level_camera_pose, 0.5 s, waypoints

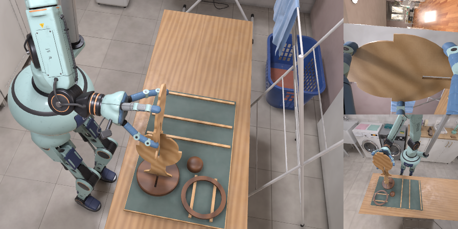R 0 727 521, 98 1 -19, 7 90 43, 142, tips 0 -85 145, 71 42 145, -75 43 144. Base. Camera 1977, 4 81 59, 100 -5 0
R500682380598501481507590543142t500500500i500500500m500500500 B500500500

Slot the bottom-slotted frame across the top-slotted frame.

R500694380598501482507590543139t500513504i478491506m524487508
